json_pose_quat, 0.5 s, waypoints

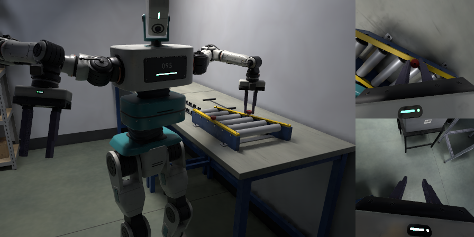R 346 -526 217, 31 -29 -91, -57 -82 7, 52. L 151 529 101, 0 0 -100, 70 71 0, 29. Base. Camera 1059 -604 523, -77 56 -32, 58 81 1
{"right": {"position": [0.346, -0.526, 0.217], "rotation": [0.097, 0.934, -0.284, 0.193], "gripper": 0.052}, "left": {"position": [0.151, 0.529, 0.101], "rotation": [0.001, 0.380, 0.925, 0.000], "gripper": 0.029}, "base": [0.000, 0.000, 0.000]}

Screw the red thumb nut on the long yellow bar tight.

{"left": {"position": [0.152, 0.529, 0.100], "rotation": [0.001, 0.808, 0.589, 0.000], "gripper": 0.017}}
